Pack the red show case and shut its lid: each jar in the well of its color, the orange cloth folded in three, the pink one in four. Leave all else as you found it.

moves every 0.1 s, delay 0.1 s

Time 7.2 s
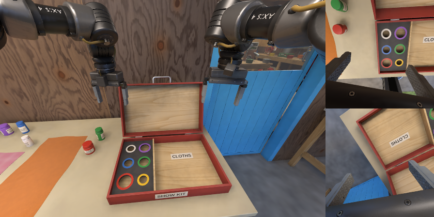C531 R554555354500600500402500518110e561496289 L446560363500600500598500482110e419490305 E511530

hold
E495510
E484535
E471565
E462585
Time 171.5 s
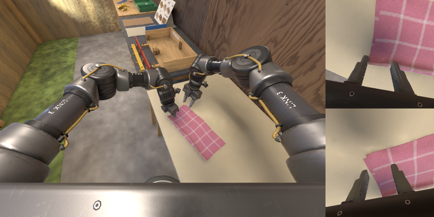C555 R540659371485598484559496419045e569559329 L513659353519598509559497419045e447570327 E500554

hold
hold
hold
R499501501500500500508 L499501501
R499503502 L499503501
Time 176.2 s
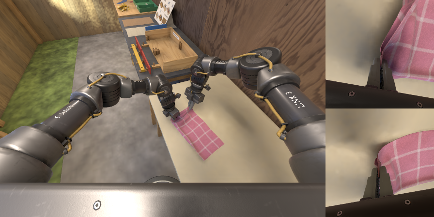C555 R543657363490597478558488420004e575558329 L517667349524597503558488420003e448576325 E500554

R501487497 L501486496
R502474495 L502474494
R503464491 L503465491e494477506
R504458489 L503459490
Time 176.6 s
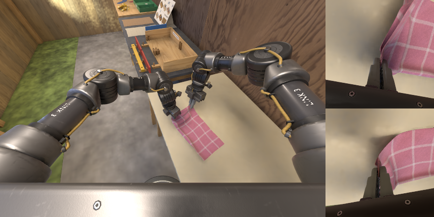C555 R544648361490597479558488420004e581551329 L518657347524597503558488420003e446571326 E500554

R504456489 L503456489
R504454489 L504455489
R504454489 L504455490
R503455490500500500500e515466491 L503455490500501501500e502468502
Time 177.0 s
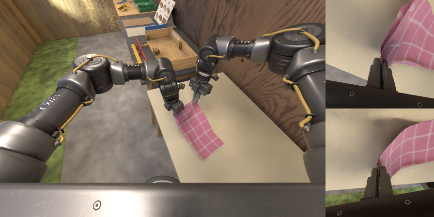C555 R545629356490597479558489420004e589539326 L520638343524597503558488420003e445560329 E500554

R503456491501501501500e513460489 L502455491501501501500e503456503
R501456491503502502500 L501454492503502502500e505444499
R500457492504503503500 L499455493505503503500e503448497
R499459493506504504500 L498455495506504504500e505447493
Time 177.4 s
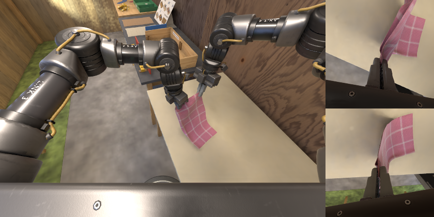C555 R546611353487598483556493418004e596525321 L520620340522597507556493418003e446540329 E500554

R498460496508504504500 L496454497508505505500e505447490
R497461496509505505500 L495454498509505505500e506446486
R496460497510505505500 L494454498510505505500e506448483
R496460496510506506500 L494454499510506506500e506451481
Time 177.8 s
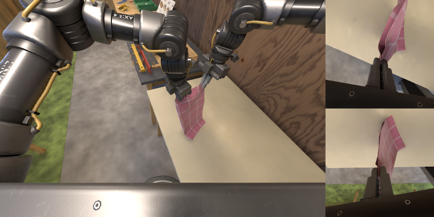C555 R545595351480598497550508414004e606517314 L518600339516597518551507414003e448518323 E500554

R496461496509506506500 L494454499510506506500e506449476
R497461497510505505500 L494453499510506506500e505451474
R497461497510505505500 L494453499510505506500e503458475
R497460497510505505500 L494454499510505505500e502463475
